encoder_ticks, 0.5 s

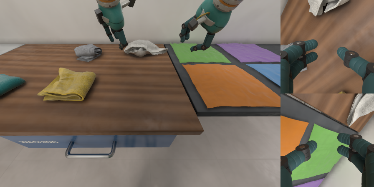R joints 75 59 -71 101 49 -61 35, 598 -190 903, 59 6 -80, 65 55 52, 33, tips 0 -26 146, 12 24 147, -12 24 147. L joints 91 40 -86 90 -126 69 -63, 606 89 905, 55 7 -83, -65 -59 -48, 31, tips 0 25 145, 12 -24 147, -12 -24 147. Torso joints 478. Base. Head 0 45. Camera 189 0 1034, 71 0 -71, 0 -100 0
2897,2714,1237,3199,2605,1355,2445,33,0,-26,146,12,24,147,-12,24,147,3086,2505,1068,3067,614,2839,1330,31,0,25,145,12,-24,147,-12,-24,147,478,0,0,2048,2049,2560

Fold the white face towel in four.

2874,2596,1258,3120,2461,1326,2619,33,0,-25,146,12,24,147,-12,24,147,3079,2492,1017,3062,485,2766,1272,31,0,26,145,12,-24,147,-12,-24,147,478,0,0,2048,2049,2560
